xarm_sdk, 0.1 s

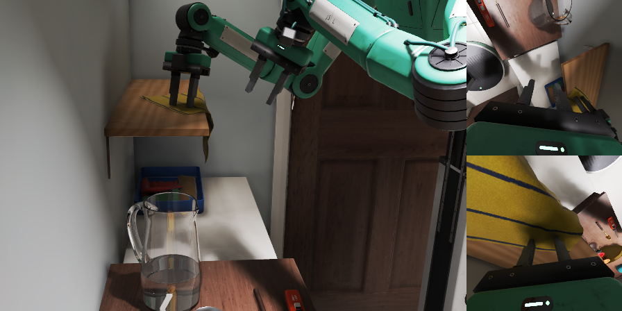R 635 -89 365, 15 21 -97, -82 57 0, 40. L 473 143 432, 37 -21 -90, 81 -41 43, 40. Base. Camera 639 1175 618, -10 -95 -30, -99 10 2
right.set_servo_cartesian([634.8, -88.7, 365.3, -179.9, 14.8, -124.9])
right.set_gripper_position(307)
left.set_servo_cartesian([472.6, 142.8, 432.3, 154.8, 0.8, 62.5])
left.set_gripper_position(312)
base.move(0.0, 0.0, 0.0)

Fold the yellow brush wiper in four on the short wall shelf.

right.set_servo_cartesian([637.6, -67.9, 362.4, -180.1, 15.0, -126.9])
left.set_servo_cartesian([472.9, 142.7, 432.3, 154.8, 0.8, 62.5])
base.move(0.0, -0.1, 0.0)
